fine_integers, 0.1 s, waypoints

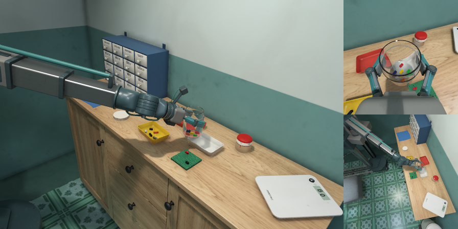R 921 -298 127, 90 10 -43, 10 -99 0, 78. Camera 522 -1045 613, 32 81 -49, 94 -34 4
92122,-29825,12729,-26068,-1329,-16404,7803

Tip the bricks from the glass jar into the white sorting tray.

92076,-29615,12869,-26139,-1180,-16454,6836
